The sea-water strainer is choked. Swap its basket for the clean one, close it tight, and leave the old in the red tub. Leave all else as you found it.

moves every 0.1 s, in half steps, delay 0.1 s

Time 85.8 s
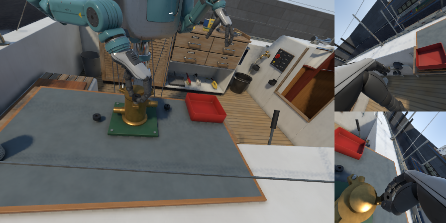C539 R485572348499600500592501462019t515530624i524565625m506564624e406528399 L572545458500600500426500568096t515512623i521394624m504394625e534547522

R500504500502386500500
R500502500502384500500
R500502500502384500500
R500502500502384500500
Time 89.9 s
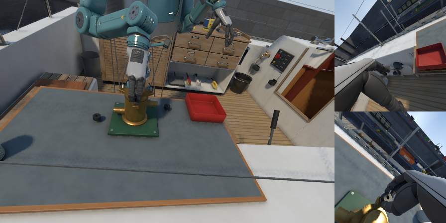C539 R486572348499600500504500400019t514529624i524563625m506563624e431544416 L572544458500600500426500568096t515512623i521394624m504394625e534547522

R500502500500386500500
R500502500500384500500
R500502502502384500500
R500504502504386500500
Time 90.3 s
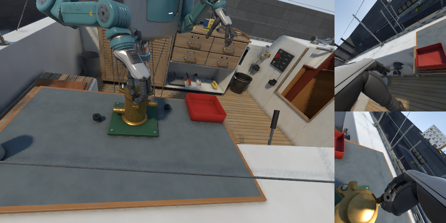C539 R486572348499600499576500436019t514529624i524563625m506563624e409533404 L572544458500600500426500568096t515512623i521394624m504394625e534547522

R500502500502390500500e490430421
R500502500502392500500
R500502500502390500500
R498502500502386500500
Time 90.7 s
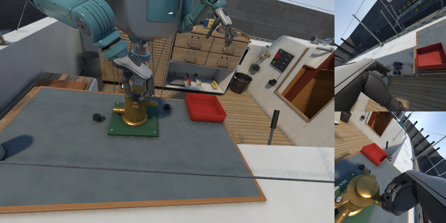C539 R486572348499600500599501511019t515529624i524563625m506563624e405518387 L572544458500600500426500568096t515512623i521394624m504394625e534547522

R498502500502384500500
R500502500502386500500
R500502500500386502500
R500502500500406502500t502512497i499494498m500495498
